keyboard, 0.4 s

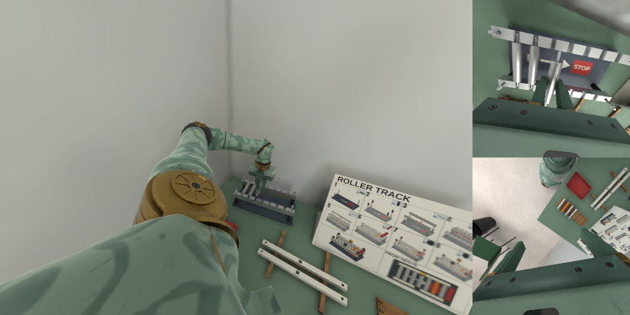R 362 87 -140, 0 100 0, -31 0 95, 110. L 116 520 569, 0 100 -1, 90 -1 -44, 19. Base. Head 72 32. Camera 1442, 0 53 85, 100 0 0

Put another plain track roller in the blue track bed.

L> a3 f14 w11 q1 x19
